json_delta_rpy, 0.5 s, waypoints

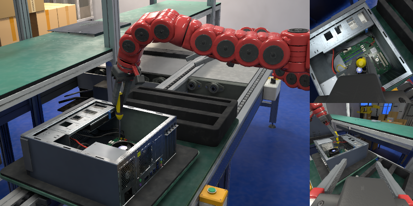R 701 -183 1128, 70 64 -32, 67 -74 -4, 80. L 818 192 1081, 36 -17 -91, -49 -87 -3, 23. Camera 237 1121 1518, 40 -83 -38, -90 -43 -1

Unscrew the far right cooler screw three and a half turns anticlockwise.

{"right": {"position": {"x": 2.3, "y": 0.3, "z": -1.3}, "rotation": {"roll": 0.0, "pitch": 0.1, "yaw": 0.0}}, "left": {"position": {"x": 4.9, "y": -1.6, "z": -8.1}, "rotation": {"roll": -0.5, "pitch": 1.9, "yaw": 38.9}, "grip": 0.00}}
